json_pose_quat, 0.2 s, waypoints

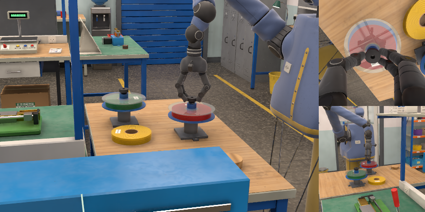R 589 -54 170, 0 0 -100, 85 -53 0, 34, tips 0 -28 177, 15 28 178, -15 28 178. Camera 1162 1610 676, -24 -92 -30, -97 25 1
{"arm": {"position": [0.589, -0.054, 0.170], "rotation": [0.001, -0.875, -0.484, 0.001], "gripper": 0.034, "thumb": [0.000, -0.028, 0.177], "index": [0.015, 0.028, 0.178], "middle": [-0.015, 0.028, 0.178]}}

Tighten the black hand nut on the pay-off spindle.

{"arm": {"position": [0.589, -0.054, 0.171], "rotation": [0.003, -0.994, -0.110, 0.001], "gripper": 0.019, "thumb": [0.000, -0.009, 0.169], "index": [0.015, 0.013, 0.173], "middle": [-0.015, 0.012, 0.173]}}
